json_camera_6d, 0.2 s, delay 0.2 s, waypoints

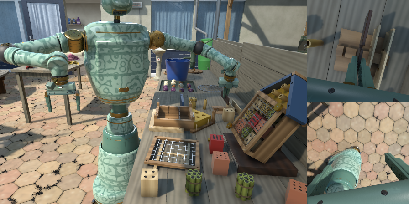R -404 30 933, -2 94 34, -98 5 -18, 110. L 466 -42 1327, 1 83 56, 100 4 -8, 5. Base. Camera 514, 1 -94 -34
{"right": {"position": [-0.404, 0.030, 0.933], "rotation": [0.190, 0.337, -0.922, -0.982, 0.050, -0.184], "gripper": 0.110}, "left": {"position": [0.466, -0.042, 1.327], "rotation": [0.090, -0.561, 0.823, 0.996, 0.044, -0.079], "gripper": 0.005}, "base": [0.000, 0.000, 0.000]}

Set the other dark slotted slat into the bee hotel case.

{"right": {"position": [-0.404, 0.030, 0.933], "rotation": [0.187, 0.330, -0.925, -0.982, 0.061, -0.177], "gripper": 0.110}, "left": {"position": [0.408, -0.080, 1.285], "rotation": [0.086, -0.550, 0.830, 0.996, 0.049, -0.071], "gripper": 0.000}, "base": [0.000, 0.000, -0.001]}
